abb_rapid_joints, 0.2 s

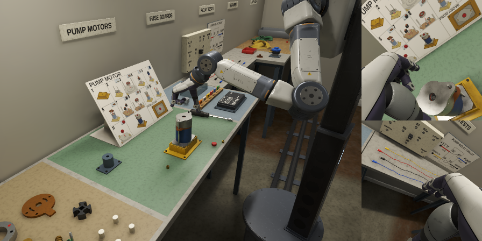R joints -47 65 93 129 93 -98 14, 305 -469 496, 0 0 -100, 100 0 0, 96, tips 15 -12 123, 21 106 124, 4 106 125, -13 107 122, -28 104 102. L joints -34 32 43 121 46 -70 2, 329 513 188, -1 -1 -100, -97 -26 1, 72, tips 15 12 123, 15 -105 124, 6 -45 81, -10 -40 75, -21 -37 78. Torso joints 900. Camera -264 1165 608, 60 -64 -48, -73 -69 0
T_ROB_R: MoveAbsJ [-47.0,65.4,92.8,128.6,93.2,-98.0,14.1], vmax, fine, tool0;
T_ROB_R: g_MoveTo 96.0;
T_ROB_R: Set_thumb [14.9,-12.0,123.1];
T_ROB_R: Set_index [21.1,105.7,124.2];
T_ROB_R: Set_middle [3.9,106.3,125.3];
T_ROB_R: Set_ring [-12.6,106.7,121.6];
T_ROB_R: Set_little [-28.1,104.4,102.2];
T_ROB_L: MoveAbsJ [-33.5,31.8,43.2,121.3,46.1,-69.8,1.7], vmax, fine, tool0;
T_ROB_L: g_MoveTo 71.8;
T_ROB_L: Set_thumb [15.0,11.6,123.2];
T_ROB_L: Set_index [15.5,-105.4,123.8];
T_ROB_L: Set_middle [5.7,-45.1,80.5];
T_ROB_L: Set_ring [-10.2,-40.2,75.0];
T_ROB_L: Set_little [-20.5,-36.8,77.7];
Set_torso [900.1];

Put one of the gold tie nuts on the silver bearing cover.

T_ROB_L: Set_thumb [15.1,12.0,123.4];
T_ROB_L: Set_index [15.2,-105.9,123.6];
T_ROB_L: Set_middle [5.8,-43.5,77.1];
T_ROB_L: Set_ring [-9.7,-39.0,70.9];
T_ROB_L: Set_little [-20.9,-38.6,61.9];
